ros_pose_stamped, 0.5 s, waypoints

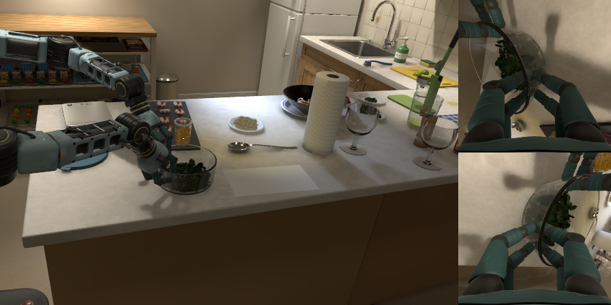R 638 -123 973, 40 40 -83, 58 58 56, 0, tips 19 -5 129, 19 12 131, -19 10 131, -19 -7 130. L 638 3 971, 40 -40 -82, -58 58 -57, 2, tips 19 4 130, 19 -14 130, -19 -13 131, -19 5 130. Base. Camera 548 -1076 1570, 24 85 -47, 97 -22 9
right_pose: {position: {x: 0.6383, y: -0.1228, z: 0.9728}, orientation: {x: 0.364, y: 0.883, z: 0.274, w: 0.111}}
right_gripper: {position: 0.0004}
right_thumb: {thumb_x: 0.0189, thumb_y: -0.0046, thumb_z: 0.1289}
right_index: {index_x: 0.0186, index_y: 0.0120, index_z: 0.1306}
right_middle: {middle_x: -0.0186, middle_y: 0.0100, middle_z: 0.1312}
right_ring: {ring_x: -0.0186, ring_y: -0.0066, ring_z: 0.1304}
left_pose: {position: {x: 0.6376, y: 0.0034, z: 0.9711}, orientation: {x: -0.366, y: 0.882, z: -0.274, w: 0.111}}
left_gripper: {position: 0.0016}
left_thumb: {thumb_x: 0.0188, thumb_y: 0.0040, thumb_z: 0.1303}
left_index: {index_x: 0.0186, index_y: -0.0138, index_z: 0.1305}
left_middle: {middle_x: -0.0186, middle_y: -0.0126, middle_z: 0.1306}
left_ring: {ring_x: -0.0186, ring_y: 0.0049, ring_z: 0.1297}
base: {forward: 0.0000, left: 0.0000, turn_left: 0.000}

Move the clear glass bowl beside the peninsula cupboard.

right_pose: {position: {x: 0.6251, y: -0.1225, z: 1.0008}, orientation: {x: 0.363, y: 0.881, z: 0.281, w: 0.114}}
right_gripper: {position: 0.0000}
right_thumb: {thumb_x: 0.0186, thumb_y: 0.0152, thumb_z: 0.1162}
right_index: {index_x: 0.0186, index_y: -0.0239, index_z: 0.1067}
right_middle: {middle_x: -0.0186, middle_y: -0.0270, middle_z: 0.1044}
right_ring: {ring_x: -0.0186, ring_y: 0.0272, ring_z: 0.1053}
left_pose: {position: {x: 0.6251, y: 0.0037, z: 1.0005}, orientation: {x: -0.369, y: 0.879, z: -0.279, w: 0.116}}
left_gripper: {position: 0.0000}
left_thumb: {thumb_x: 0.0189, thumb_y: -0.0200, thumb_z: 0.1153}
left_index: {index_x: 0.0186, index_y: 0.0215, index_z: 0.1075}
left_middle: {middle_x: -0.0186, middle_y: 0.0225, middle_z: 0.1066}
left_ring: {ring_x: -0.0186, ring_y: -0.0262, ring_z: 0.1066}
base: {forward: -0.0002, left: 0.0001, turn_left: 0.000}
